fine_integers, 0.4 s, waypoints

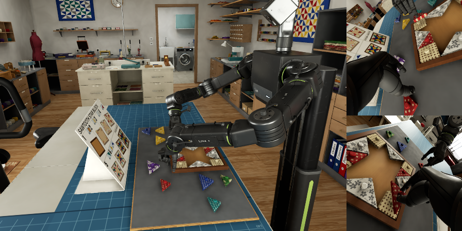R 504 -73 76, 1 0 -100, 4 100 0, 3, tips 12 29 105, 13 51 106, 5 38 54, -8 35 49, -18 35 44. L 564 157 65, -1 0 -100, -39 92 0, 24, tips 12 -14 105, 12 -64 106, 6 -37 62, -8 -33 55, -18 -32 49. Base. Camera 636 1031 597, -9 -94 -33, -99 10 -2
50379,-7282,7574,634,31293,41,284,1241,2889,10463,1295,5100,10555,533,3767,5449,-813,3538,4876,-1820,3475,4388,56360,15666,6530,6265,-30725,-24,2425,1245,-1385,10473,1241,-6440,10581,567,-3698,6215,-784,-3307,5470,-1774,-3230,4928,0,0,0

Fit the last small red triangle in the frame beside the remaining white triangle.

46862,-7327,6168,-2392,31275,129,0,1341,3488,10264,1395,4598,10356,528,3765,5435,-817,3545,4870,-1798,3481,4374,58979,20606,4675,2689,-31337,3,2457,1254,-1385,10475,1238,-6413,10580,567,-3700,6226,-884,-3407,5560,-1770,-3329,5018,5,4,2
